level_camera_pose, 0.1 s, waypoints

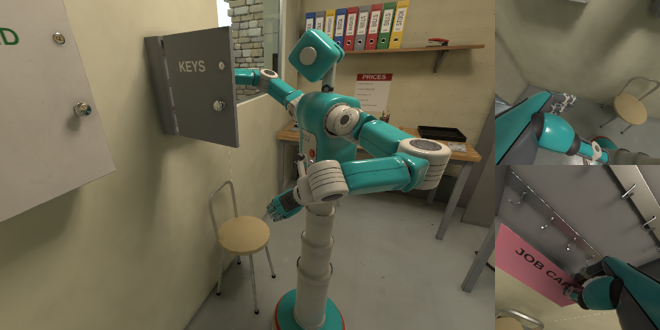R -200 190 1054, -17 98 -5, -77 -10 63, 0, tips 10 25 82, 16 33 83, 4 36 83, -6 27 41, -14 27 36. L 73 311 459, 14 61 78, 91 -39 14, 63, tips 10 8 81, 14 -69 82, 3 -70 83, -8 -70 80, -19 -69 68. Camera 1427, -2 42 91, 100 4 0
R450548513483598495423490563000t500500500i500500500m500500500r500500500l500500500 L518578365514561578591461514063t500500500i500500500m500500500r500500500l500500500

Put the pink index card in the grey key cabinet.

R443548518487599494421493561000t501505498i499497499m501499499r500499500 L518578365514561578591460514063
